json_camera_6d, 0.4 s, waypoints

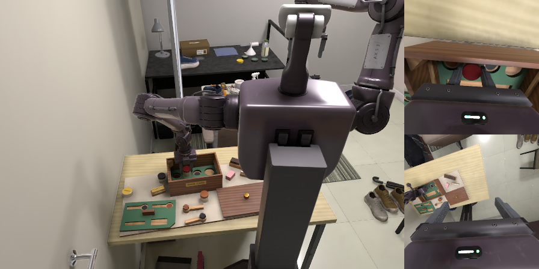R 419 -328 1123, 4 80 59, 99 3 -10, 110. L -82 189 1457, 4 80 59, 99 -12 11, 40. Base. Camera 1878, -3 -80 -60
{"right": {"position": [0.419, -0.328, 1.123], "rotation": [0.098, -0.595, 0.798, 0.994, 0.030, -0.101], "gripper": 0.110}, "left": {"position": [-0.082, 0.189, 1.457], "rotation": [-0.163, -0.582, 0.796, 0.986, -0.125, 0.110], "gripper": 0.040}, "base": [0.000, 0.000, 0.000]}

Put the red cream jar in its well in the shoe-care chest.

{"right": {"position": [0.419, -0.328, 1.123], "rotation": [0.098, -0.596, 0.797, 0.995, 0.031, -0.100], "gripper": 0.110}, "left": {"position": [-0.082, 0.197, 1.463], "rotation": [-0.152, -0.582, 0.799, 0.988, -0.118, 0.102], "gripper": 0.031}, "base": [0.000, 0.000, 0.000]}
